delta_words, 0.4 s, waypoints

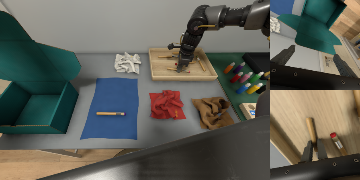R 267 493 499, 0 100 0, 23 0 97, 14. L -380 47 267, -22 91 36, -96 -13 -26, 110. Base. Head -14 55. Camera 513, 0 82 57, 100 0 0

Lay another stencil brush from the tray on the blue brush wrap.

R left 3 up 53 near 6 tipaway 0 close 3 L right 0 B500500500
